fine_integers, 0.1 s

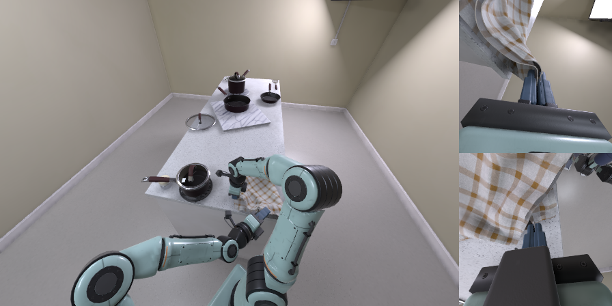R 252 -374 950, 4 0 -100, -44 90 -1, 2. L 89 -372 1012, -10 -96 -26, -12 -24 96, 7. Camera 10 -61 1623, 48 -54 -69, -75 -67 0
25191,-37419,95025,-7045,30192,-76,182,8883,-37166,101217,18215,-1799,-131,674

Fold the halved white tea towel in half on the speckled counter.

24818,-38291,97037,-7048,30181,-62,0,8879,-37161,101220,18208,-1795,-133,551
